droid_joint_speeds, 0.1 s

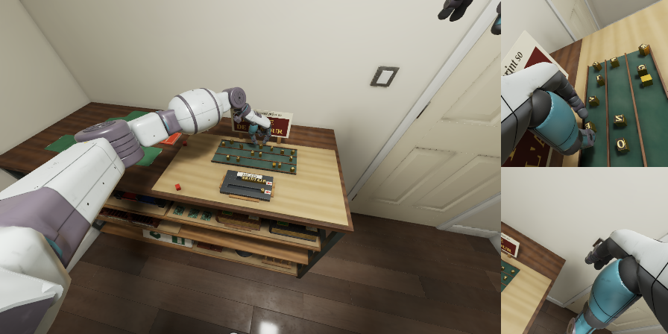R joints 113 56 -55 108 -102 105 -134, 630 -289 583, 0 0 -100, 100 0 0, 119, tips 21 -14 152, 30 130 154, 6 130 155. L joints 84 33 -74 70 95 -57 -40, 836 109 72, 0 0 -100, -39 92 0, 10, tips 21 -37 153, 23 -80 155, 9 -54 93. Torso joints 531. Base. Head 12 47. Camera 152 17 627, 66 14 -74, 20 -98 0

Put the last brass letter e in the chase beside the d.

[0.01, -0.01, 0.00, 0.01, 0.00, 0.01, 0.02, 0.00, 0.000, 0.000, 0.000, 0.000, 0.000, 0.000, 0.000, 0.000, 0.000, -0.08, -0.03, 0.01, -0.05, -0.02, 0.06, -0.06, 0.92, 0.000, 0.000, 0.000, 0.000, 0.000, 0.000, 0.000, 0.000, 0.000, 0.000, 0.000, 0.000, 0.00, 0.00, 0.00]
